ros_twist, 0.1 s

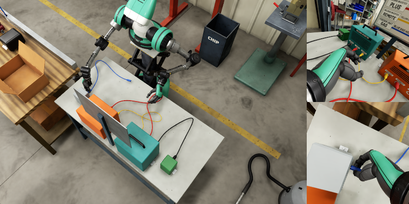R 647 -92 62, 26 57 -78, -11 -78 -61, 10, tips 15 34 124, 23 58 125, 7 60 124, -10 43 55, -22 42 51. L 447 401 194, 71 -42 -57, -51 -86 -1, 28, tips 15 -26 124, 24 -69 125, 6 -68 125, -10 -40 66, -22 -39 59. Base. Camera 1189 1076 1936, -37 -32 -87, -63 77 -1

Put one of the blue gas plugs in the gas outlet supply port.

right_twist: {linear: {x: 0.029, y: 0.004, z: 0.006}, angular: {x: 0.00, y: 0.00, z: 0.00}}
right_gripper: {position: 0.000}
right_thumb: {thumb_x: 0.003, thumb_y: 0.016, thumb_z: -0.011}
right_index: {index_x: 0.001, index_y: -0.010, index_z: -0.006}
right_middle: {middle_x: 0.000, middle_y: -0.012, middle_z: -0.011}
right_ring: {ring_x: 0.000, ring_y: 0.000, ring_z: 0.000}
right_little: {little_x: 0.000, little_y: 0.000, little_z: 0.000}
left_twist: {linear: {x: 0.000, y: 0.000, z: 0.000}, angular: {x: 0.00, y: 0.00, z: 0.00}}
left_gripper: {position: 0.028}
left_thumb: {thumb_x: 0.000, thumb_y: 0.000, thumb_z: 0.000}
left_index: {index_x: 0.000, index_y: 0.000, index_z: 0.000}
left_middle: {middle_x: 0.000, middle_y: 0.000, middle_z: 0.000}
left_ring: {ring_x: 0.000, ring_y: 0.000, ring_z: 0.000}
left_little: {little_x: 0.000, little_y: 0.000, little_z: 0.000}
cmd_vel: {linear: {x: 0.000, y: 0.000}, angular: {z: 0.00}}
